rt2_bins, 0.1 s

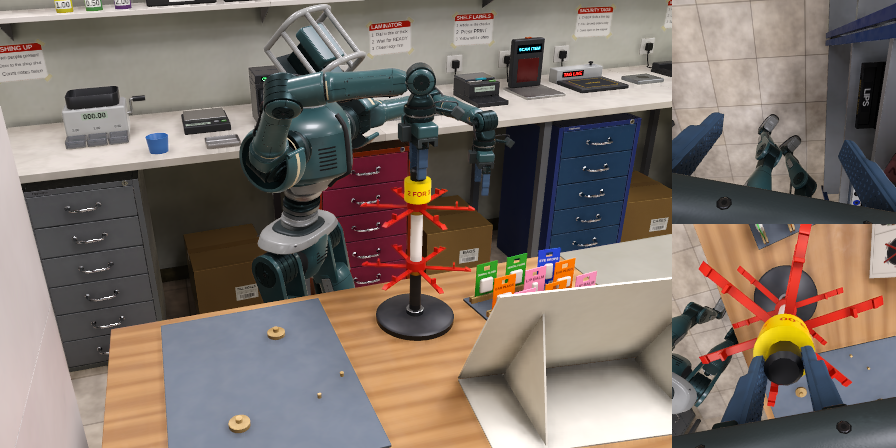R 488 -233 397, -1 1 -100, 72 -69 -1, 33. L 429 366 143, 0 1 -100, 52 -86 -1, 110. Base. Camera 1074 -1483 907, -49 76 -42, 85 53 -3

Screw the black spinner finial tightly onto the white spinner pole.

0 128 127 134 128 128 128 151 133 127 134 128 128 127 0 128 128 128
